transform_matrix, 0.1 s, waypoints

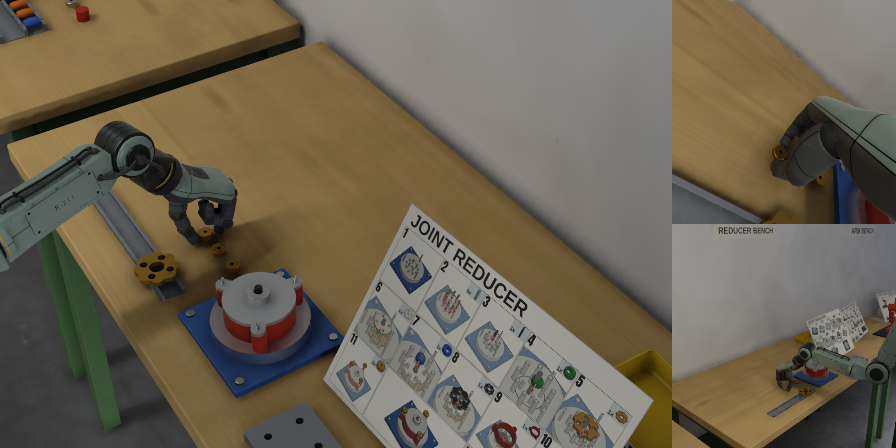R 446 455 839, 0 0 -100, 76 65 0, 15, tips 20 33 148, 20 81 150, 8 54 76, -13 52 67. Base. Camera 845 -795 1975, -11 75 -66, 99 14 0
matrix: -0.646 0.763 -0.002 0.446 0.763 0.646 -0.003 0.455 -0.001 -0.003 -1.000 0.839; gripper: 0.015; thumb: 0.020 0.033 0.148; index: 0.020 0.081 0.150; middle: 0.008 0.054 0.076; ring: -0.013 0.052 0.067
base: 0.000 0.000 0.000

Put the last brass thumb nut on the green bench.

matrix: -0.652 0.758 -0.001 0.446 0.758 0.652 -0.003 0.455 -0.002 -0.003 -1.000 0.847; gripper: 0.021; thumb: 0.020 0.028 0.148; index: 0.019 0.088 0.150; middle: 0.008 0.053 0.081; ring: -0.013 0.050 0.071
